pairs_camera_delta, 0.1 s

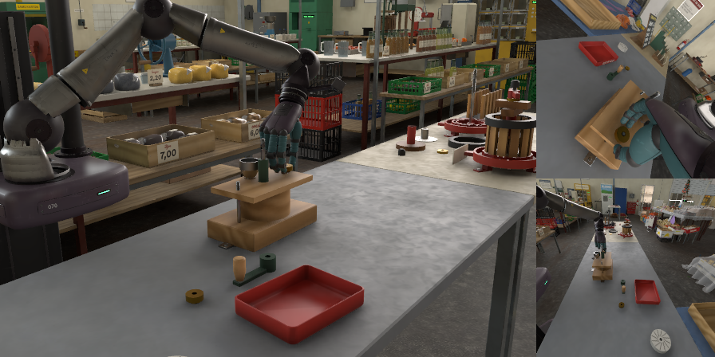R 40 -32 1228, 2 96 29, -51 26 -82, 38, tips 15 20 124, 23 73 125, 7 73 125, -10 41 66, -22 39 60. Base. Camera 446, -1 -96 -28

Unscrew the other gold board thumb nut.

position x=+0 y=+0 z=+0 rotation rx=+0.4 ry=+23.3 rz=+7.6 grip=+1 thumb thumb_x=+0 thumb_y=+0 thumb_z=+0 ring ring_x=+0 ring_y=+0 ring_z=+0 little little_x=+0 little_y=+0 little_z=+0 | base forward=+0 left=+0 turn_left=+0.0
